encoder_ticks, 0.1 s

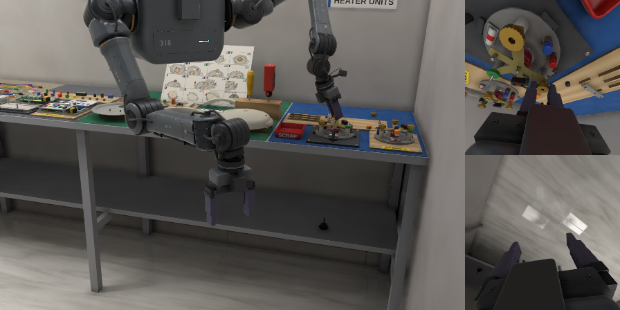R joints 30 -7 -11 69 0 -100 13, 587 -120 -2, 0 0 -100, 0 -100 0, 94. L joints 16 118 -72 132 -32 -36 1, 173 594 74, 11 44 -89, -97 25 1, 25. Torso joints 537. Base. Camera 1499 -656 531, -81 48 -34, 50 86 2
2390,1972,1921,2836,2043,911,2200,94,2228,3391,1224,3555,1682,1638,2056,25,537,0,0,2048

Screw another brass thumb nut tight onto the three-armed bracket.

2390,1972,1921,2836,2043,911,2201,94,2230,3395,1219,3557,1692,1639,2051,16,537,0,0,2048
